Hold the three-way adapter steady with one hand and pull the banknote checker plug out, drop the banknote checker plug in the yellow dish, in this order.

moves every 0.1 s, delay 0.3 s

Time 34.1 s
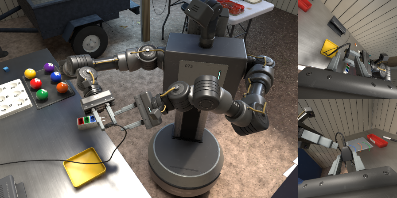C544 R464656383545528415412501453034e404671485 L478646383410543490462436567044e590653390

R474522494510517501500 L502499501
R476525495510518501500
R480526496510517502500e503496484
R483528496510517502500e503490485
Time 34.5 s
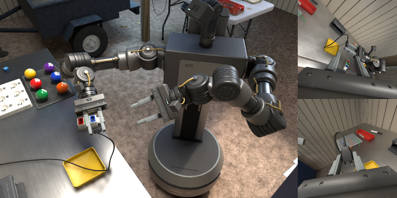C544 R452663380527539412404504472034e404669482 L487642384410543490462436566044e596650388

R486530497510517501500e504487484
R488532498510517501500e504486481
R489533499510517502500e507485478
R490532499510516502500e508483477
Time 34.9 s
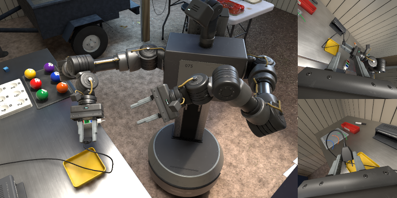C544 R444672378508550414400505494034e405667478 L487642384410543490462436567044e596650388

R492528500509515501500e507482481
R494523501507512501500e506480486
R496514501504508501500e505485490
R497506501e502492497
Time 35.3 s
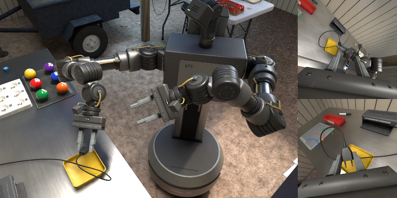C544 R439688377485563424402502521034e408659468 L487642384410543490462436566044e596650388

R500501500501501500500 L500499500
hold
hold
R500500500
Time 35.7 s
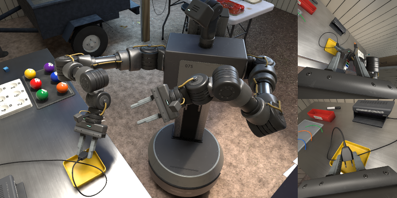C544 R437693378477566429405500531034e409655466 L487642384410543490462436566044e596650388

hold
hold
R498504491
R495510482e502501495
R494519477e502498496
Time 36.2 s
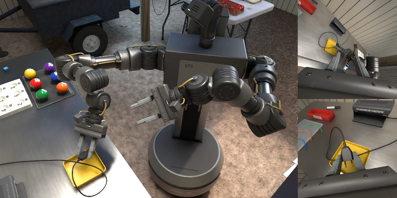C544 R438693378477567429405500531034e409655466 L487642384410543490462436567044e596650388

R494524478e501502498
R496524485
R498519493
R500512498
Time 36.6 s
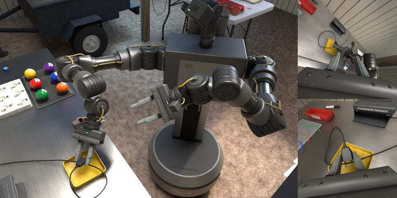C544 R435699370477567430405500531034e410655463 L487642384410543490462436566044e596650388

R500504500
hold
hold
hold
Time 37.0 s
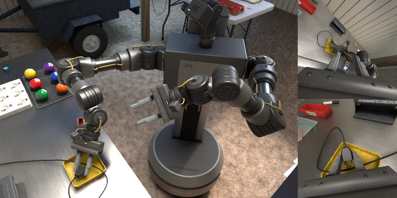C544 R434706367477567429405500531034e410658463 L487642384410543490462436566044e596650388

R500500500500500500527
hold
hold
hold
hold
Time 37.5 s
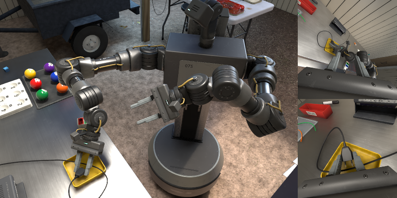C544 R434705367477567429405500531036e410658463 L487642384410543490462436566044e596650388

hold
R501495503
R503487507
R504475512
